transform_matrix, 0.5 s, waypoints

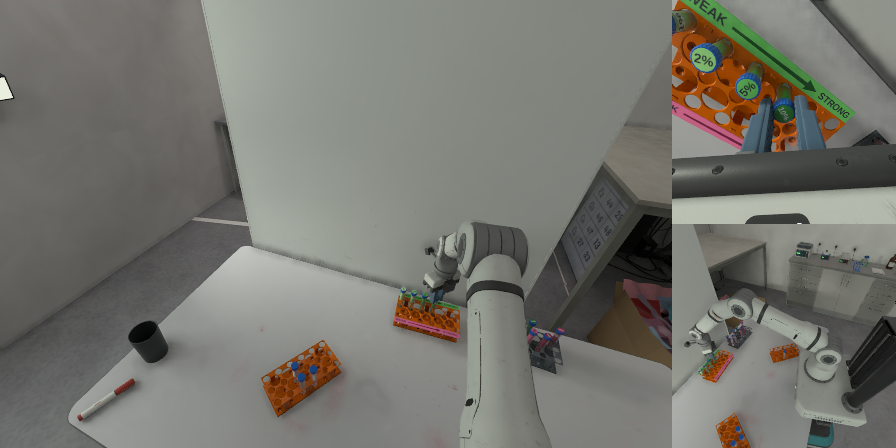R 726 -57 96, 1 -1 -100, 56 -83 1, 19. Base. Camera 11 166 872, 81 14 -57, 18 -98 0
matrix: 0.827 0.562 0.007 0.726 0.562 -0.827 -0.005 -0.057 0.003 0.008 -1.000 0.096; gripper: 0.019
base: 0.000 0.000 0.000

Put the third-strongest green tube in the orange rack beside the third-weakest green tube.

matrix: 0.822 0.569 0.006 0.726 0.569 -0.822 -0.005 -0.057 0.002 0.008 -1.000 0.096; gripper: 0.036
